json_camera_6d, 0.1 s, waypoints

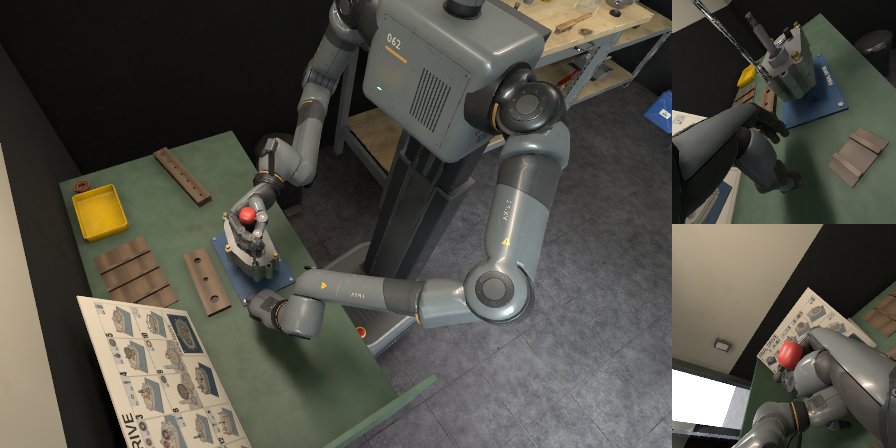R -152 37 775, 38 78 -50, -92 40 -7, 0, tips 15 55 116, 23 43 120, 6 43 118, -13 56 120. L -153 220 962, -10 57 82, 78 55 -28, 58, tips 16 -9 124, 27 -84 125, 6 -84 125, -13 -40 67. Base. Camera 1807, 10 -57 -82
{"right": {"position": [-0.152, 0.037, 0.775], "rotation": [-0.143, -0.490, -0.860, -0.915, 0.397, -0.074], "gripper": 0.000, "thumb": [0.015, 0.055, 0.116], "index": [0.023, 0.043, 0.120], "middle": [0.006, 0.043, 0.118], "ring": [-0.013, 0.056, 0.120]}, "left": {"position": [-0.153, 0.220, 0.962], "rotation": [0.614, -0.611, 0.499, 0.782, 0.554, -0.284], "gripper": 0.058, "thumb": [0.016, -0.009, 0.124], "index": [0.027, -0.084, 0.125], "middle": [0.006, -0.084, 0.125], "ring": [-0.013, -0.040, 0.067]}, "base": [0.000, 0.000, 0.000]}

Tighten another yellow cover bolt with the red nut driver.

{"right": {"position": [-0.151, 0.037, 0.774], "rotation": [-0.156, -0.487, -0.859, -0.914, 0.400, -0.061], "gripper": 0.000, "thumb": [0.020, 0.062, 0.114], "index": [0.023, 0.040, 0.119], "middle": [0.006, 0.048, 0.121], "ring": [-0.013, 0.053, 0.119]}, "left": {"position": [-0.153, 0.221, 0.962], "rotation": [0.614, -0.611, 0.499, 0.782, 0.558, -0.279], "gripper": 0.058, "thumb": [0.017, -0.009, 0.123], "index": [0.027, -0.084, 0.125], "middle": [0.006, -0.084, 0.125], "ring": [-0.013, -0.040, 0.067]}, "base": [0.000, 0.000, 0.001]}
